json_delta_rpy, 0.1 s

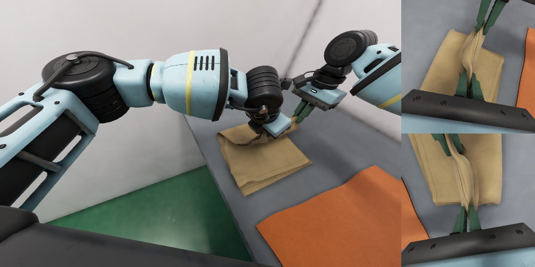R 606 -269 924, -5 5 -100, 84 54 -1, 7. L 539 -163 916, 33 -44 -84, -80 -60 0, 7. Base. Head 8 48. Camera 218 12 1231, 66 9 -74, 14 -99 0

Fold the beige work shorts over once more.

{"right": {"grip": 0.05}, "left": {"grip": 0.04}}
